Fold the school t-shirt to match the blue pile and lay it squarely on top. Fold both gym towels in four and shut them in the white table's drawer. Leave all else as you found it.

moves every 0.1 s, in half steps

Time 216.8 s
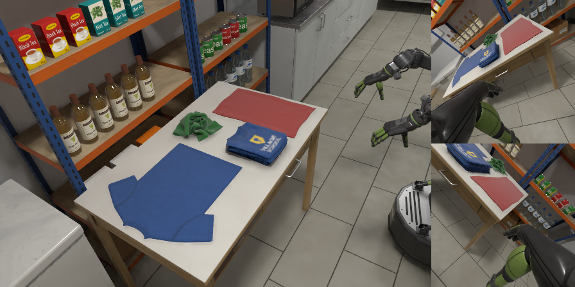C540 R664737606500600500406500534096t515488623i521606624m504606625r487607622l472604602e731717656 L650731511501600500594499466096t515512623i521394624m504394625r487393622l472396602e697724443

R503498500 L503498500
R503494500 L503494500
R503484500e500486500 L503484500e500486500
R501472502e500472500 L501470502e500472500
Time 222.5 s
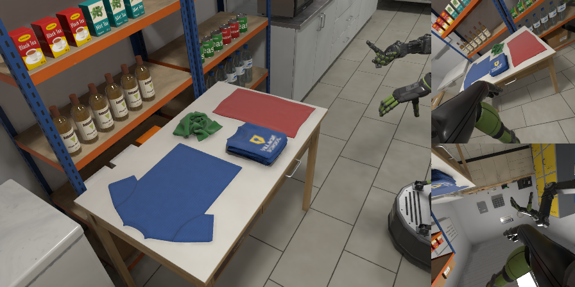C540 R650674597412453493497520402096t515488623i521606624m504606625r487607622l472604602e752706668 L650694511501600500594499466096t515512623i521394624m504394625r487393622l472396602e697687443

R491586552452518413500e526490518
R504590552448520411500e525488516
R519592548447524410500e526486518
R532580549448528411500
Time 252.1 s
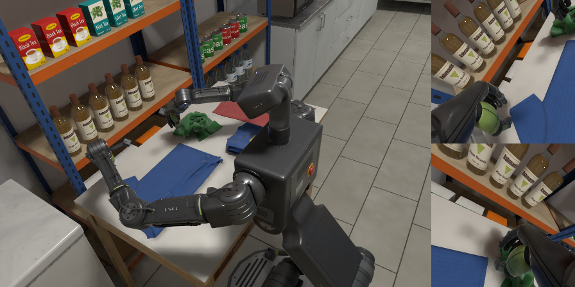C540 R425729563500600500435500576025t515527625i521567626m504567625r487567622l473569609e517691563 L368729497500600500542500409028t515475624i521432625m504432625r487432622l472430609e417699414

hold
hold
hold
hold
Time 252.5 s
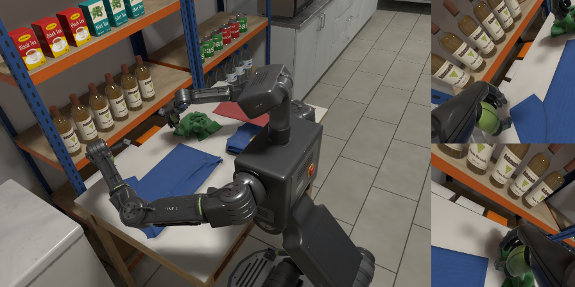C540 R424730564500600499435501576025t515527625i521567626m504567625r487567622l473569609e516691562 L368730498500600500542500409028t515475624i521432625m504432625r487432622l472430609e417699415

hold
hold
hold
R503506500 L498506504
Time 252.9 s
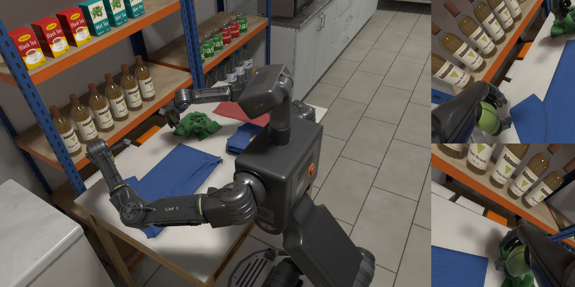C540 R425729564500600499435500576025t515527625i521567626m504567625r487567622l473569609e516691563 L368730498500600500542500409028t515475624i521432625m504432625r487432622l472430609e417699414

R504516499 L496514508
R508524497 L494522512
R508530497 L492528513
R509534498 L490534513
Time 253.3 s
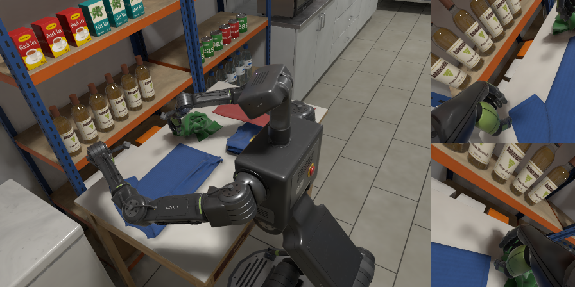C540 R426736563500600499435500576025t515527625i521567626m504567625r487567622l473569609e517694563 L366735501500600500542500409028t515475624i521432625m504432625r487432622l472430609e418700418

R509536498 L490536513
R508540497 L493538510
R506542498 L497540510
R504540499502498499500 L499542506
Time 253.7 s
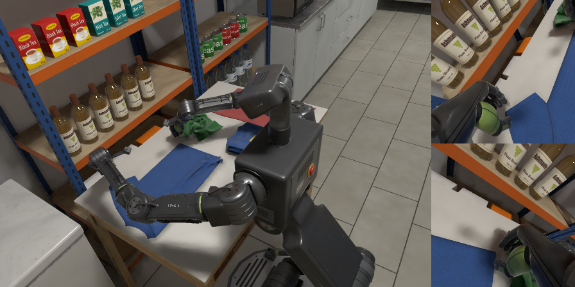C540 R427745563500600499435500576025t515527625i521567626m504567625r487567622l473569609e519698563 L364744503500600500542500409028t515475624i521432625m504432625r487432622l472430609e420703422

R503538498 L500540503
R503536498 L500536500
R503532498 L502534499
R503526498e500508497 L503528500
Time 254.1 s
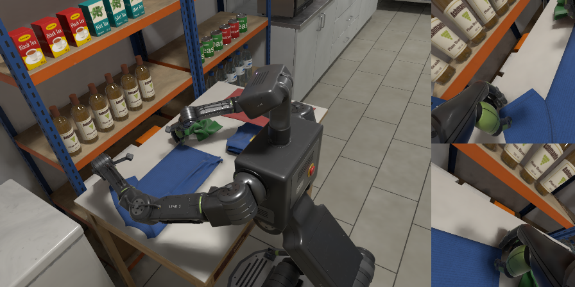C540 R427753563501600500435501576025t515527625i521567626m504567625r487567622l473569609e519702562 L364753503500600500542500409028t515475624i521432625m504432625r487432622l472430609e421706424

R502518499e498506497 L503520500
Re499502498 L503510500
R502502499
hold
hold
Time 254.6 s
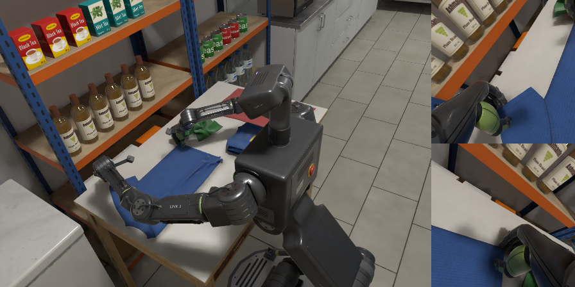C540 R427755563500600500435500576025t515527625i521567626m504567625r487567622l473569609e519703562 L364755504500600500542500409028t515475624i521432625m504432625r487432622l472430609e422707424

hold
hold
R502496499
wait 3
R500498500 L503500498
R500502500 L503502498
R502504499 L503504498
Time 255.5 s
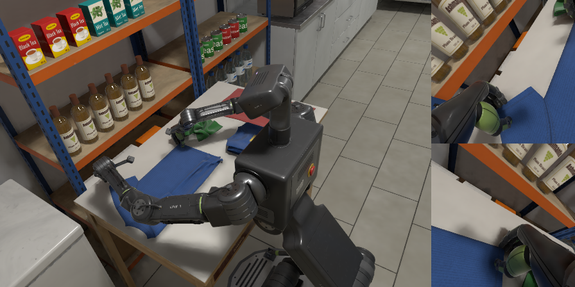C540 R427755563500600500435500576025t515527625i521567626m504567625r487567622l473569609e519703562 L364756504500600500542500409028t515475624i521432625m504432625r487432622l472430609e422708424

R503506498 L502504499
R502506499 L502504499
R502506499 L503504500
L504504499
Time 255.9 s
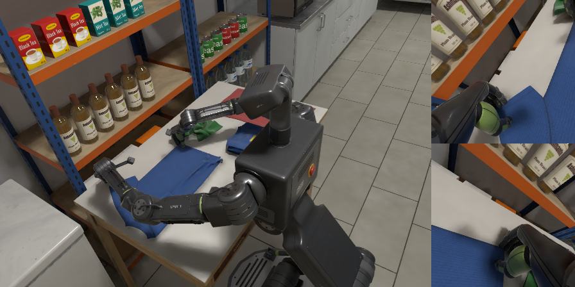C540 R427756563500600500435500576024t515527625i521567626m504567625r487567622l473569609e519703561 L364757504500600500542500409028t515475624i521432625m504432625r487432622l472430609e422708425

R502508499 L502504499
L502506499
Rm499500500 Li501500500
L502508499
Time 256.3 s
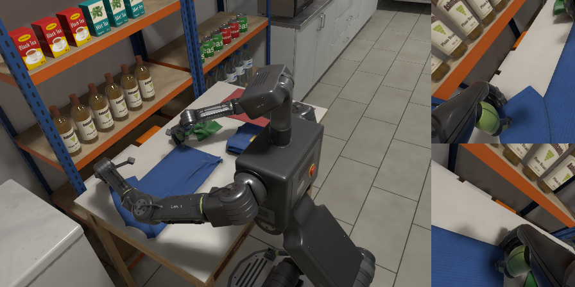C540 R427756563500600500435500576024t515527624i521567626m504566625r487567622l473569609e519704561 L364757504500600501542501409027t515475624i521433625m504432625r487432622l472430609e422708425

Lt501499500
Lm501500501
Li500499501
hold
R504506499t501505500i500494500m501495500r500495500l500495500 L505508496t500495500i500504500m500505500r500506500l500505500
R506506495 L505508494i500505500
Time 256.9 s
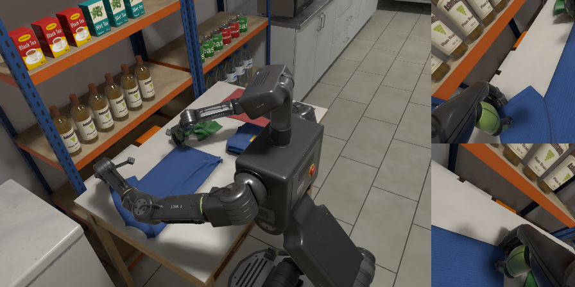C540 R427756563500600500434500576023t515528625i521566626m504566625r487566622l473568609e519704561 L364757504500600501542501409026t515474624i521433626m505433625r487433622l472431609e422708425

R508508494t500505500i500494500r500495500 L506508491i500506500m499505500r500506500l500505500
R508508494t500506500i500494500m500496501r500494500l500496500 L506508491t500495500i500505500m500505500r500506500l500505500
R506506495i500494500m500496501r500495500l500496500 L506508491i500506500m500505500r500506500l500505500
R506506495t500505500i500493500m500495500r500494500l500496500 L504508489t500496500i500506500m500505500r500506500l500505500
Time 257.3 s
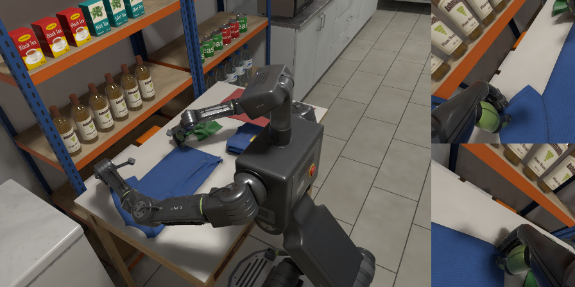C540 R427756562500600500434500576010t514533625i521558626m504559626r487559622l472562609e519704561 L364757503500600501542501409014t515469624i521440626m504440625r487441622l472438609e422709423

R508508494t501506500i500493500m500494500r500494500l500496500 L504508489t500496500i500506500m500505500r500506499l500505500
Rt501506500i500493499m500495500r500494500l500496500 L507508490t500496500i500506500m500505500r500506499l500505500
R506508498t501506500i500492498m500495500r500494500l500496500 L507508490t500496500i500506500m500505500r500506500l500505500
Rt501507499m500494499r500494500l500496500 L504508492t500496500i500506499m500505500r500505500l500505500
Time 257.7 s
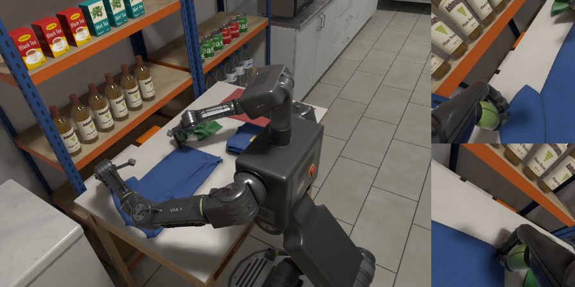C540 R428755561500600500434500575000t515538625i521552626m504554626r487552622l472557609e520704562 L365757502500600501542501409003t515464624i521446626m504446625r487448621l472444609e422710421

R504508499t500502499m500494499l500496500 Lt500495500i500507498m500505500r500505500l500505500
Ri499497499m500494499l500495500 Lt500495500m500505500l501505500
R504506499t501511497i499493498m500498499l500494500 Lt500494500i499502500m500505500l501504500
R504506499t503525491i498487495m500496497 Lt500490497i499506498m500503499
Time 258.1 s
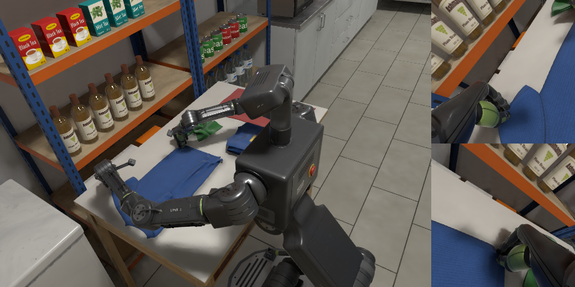C540 R428755561500600500434500576000t515537625i521551626m504550626r487548622l472552609e520704562 L365757501500600501542501409000t515463626i522449626m504450626r487453622l472450609e422710421

Rt504536483i498481491m501493495 Lt502476490i498514494m501507496
Rt505539480i498478489m501491494 Lt504465482i498521490m501510494
Rm501491495 Lt505462480i497523489m501511494
R503506500
Lt505463481
Ri498477489 L502508496
